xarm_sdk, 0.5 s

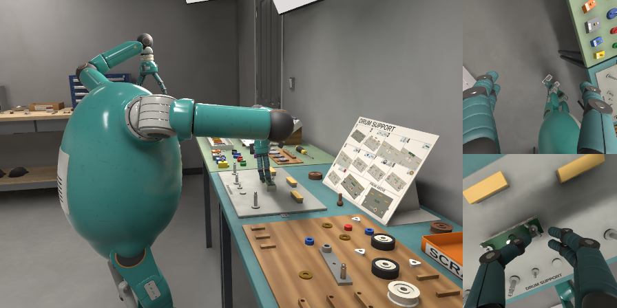R 458 -111 60, 8 -13 -99, -67 -74 5, 26, tips 0 -22 145, 12 21 146, -12 21 146. L 249 542 348, 5 2 -100, 65 -76 2, 126, tips 0 75 145, 12 -74 147, -12 -74 147. Base. Camera -294 -1164 469, 48 84 -24, 86 -50 -2
right.set_servo_cartesian([458.1, -110.5, 59.7, 177.2, -8.4, -41.9])
right.set_gripper_position(174)
right.move_thumb(0.0, -21.9, 145.4)
right.move_index(11.5, 21.1, 146.5)
right.move_middle(-11.5, 20.7, 146.5)
left.set_servo_cartesian([249.5, 542.0, 347.6, 178.9, -2.9, 40.3])
left.set_gripper_position(850)
left.move_thumb(0.0, 75.1, 145.4)
left.move_index(11.5, -74.0, 146.6)
left.move_middle(-11.5, -74.0, 146.6)
base.move(0.0, 0.0, 0.0)

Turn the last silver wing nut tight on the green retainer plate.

right.set_servo_cartesian([474.2, -120.2, 58.5, 177.2, -8.4, -41.9])
right.set_gripper_position(175)
right.move_thumb(0.0, -22.6, 145.3)
right.move_index(11.5, 21.4, 146.7)
right.move_middle(-11.5, 21.1, 146.4)
